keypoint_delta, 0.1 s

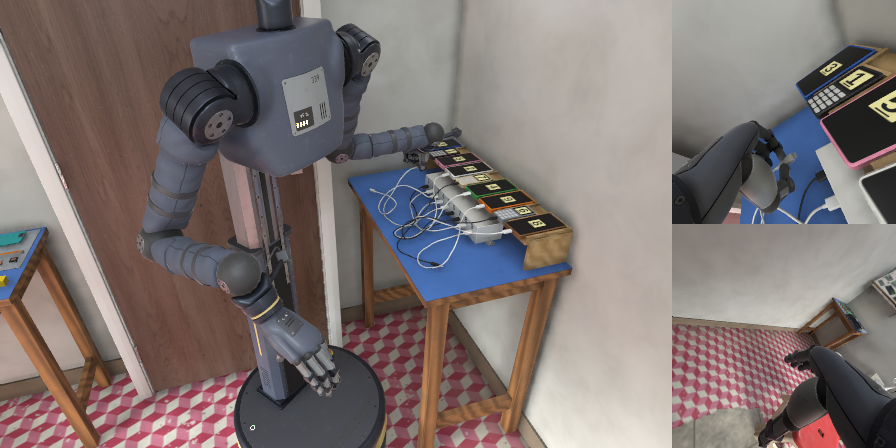R -88 661 548, 0 100 0, 88 0 -48, 96, tips 15 -12 123, 21 106 124, 4 106 125, -13 107 122, -28 104 102. L 255 728 1471, 0 99 12, 32 11 -94, 0, tips 18 -36 106, 19 -57 108, 7 -45 63, -10 -43 56, -22 -42 51. Base. Camera 830, -3 54 84, 100 5 0

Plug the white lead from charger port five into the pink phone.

R500500500t500500500i500500500m500500500r500500500l500500500 L525498503499500497502500498t502484491i503516489m500500500r500501500l500500500
